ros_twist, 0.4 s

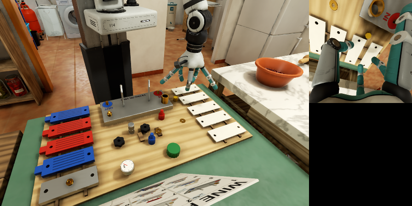R 521 120 110, 0 -1 -100, -71 71 -1, 65, tips 0 -40 147, 111 -36 131, 24 33 147, -24 33 147, -113 -37 129. Base. Camera 914 -367 481, -61 48 -63, 60 80 3

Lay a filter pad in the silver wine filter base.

twist: {linear: {x: 0.034, y: 0.094, z: -0.085}, angular: {x: -0.01, y: 0.01, z: 1.16}}
gripper: {position: 0.065}
thumb: {thumb_x: 0.000, thumb_y: 0.000, thumb_z: 0.000}
index: {index_x: 0.000, index_y: 0.000, index_z: 0.000}
middle: {middle_x: 0.000, middle_y: 0.000, middle_z: 0.000}
ring: {ring_x: 0.000, ring_y: 0.000, ring_z: 0.000}
little: {little_x: 0.000, little_y: 0.000, little_z: 0.000}
cmd_vel: {linear: {x: 0.000, y: 0.000}, angular: {z: 0.000}}
